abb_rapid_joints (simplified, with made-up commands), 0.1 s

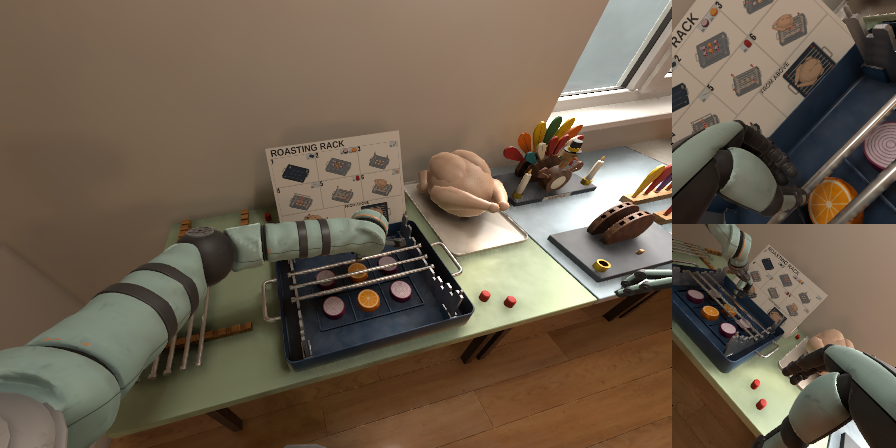R joints 16 68 10 105 124 -93 9, 441 -368 252, -5 19 -98, 77 64 9, 80, tips 12 -7 104, 17 85 105, 3 85 106. L joints 69 31 -69 79 63 -101 126, 593 111 85, 1 0 -100, -87 -49 0, 10, tips 12 -25 105, 17 -48 103, 4 -47 101. Torso joints 256. Base. Head 16 37. Camera 136 22 628, 70 22 -68, 27 -96 -3
T_ROB_R: MoveAbsJ [16.1,67.6,10.4,105.0,124.2,-93.0,9.2], v10, fine, tool0;
T_ROB_R: g_MoveTo 79.6;
T_ROB_R: Set_thumb [12.5,-6.9,104.3];
T_ROB_R: Set_index [17.4,85.5,105.4];
T_ROB_R: Set_middle [3.1,85.2,105.7];
T_ROB_L: MoveAbsJ [69.0,30.7,-69.2,78.9,63.3,-100.8,126.1], v10, fine, tool0;
T_ROB_L: g_MoveTo 9.8;
T_ROB_L: Set_thumb [11.6,-24.9,105.3];
T_ROB_L: Set_index [16.7,-47.6,102.9];
T_ROB_L: Set_middle [4.2,-47.0,100.6];
Set_torso [256.4];
Set_base [0.0,0.0,0.0];
Set_head [15.8,36.8];

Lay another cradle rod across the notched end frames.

T_ROB_R: MoveAbsJ [16.0,67.6,10.4,105.2,124.1,-93.0,9.4], v10, fine, tool0;
T_ROB_R: g_MoveTo 79.8;
T_ROB_R: Set_thumb [12.5,-7.1,104.8];
T_ROB_R: Set_middle [3.2,85.4,105.7];
T_ROB_L: MoveAbsJ [68.5,38.1,-67.3,89.5,66.9,-102.9,122.8], v500, fine, tool0;
T_ROB_L: g_MoveTo 15.1;
T_ROB_L: Set_thumb [12.2,-23.1,104.8];
T_ROB_L: Set_index [17.2,-51.1,104.3];
T_ROB_L: Set_middle [4.2,-51.0,103.1];
Set_base [-0.2,-0.1,0.0];
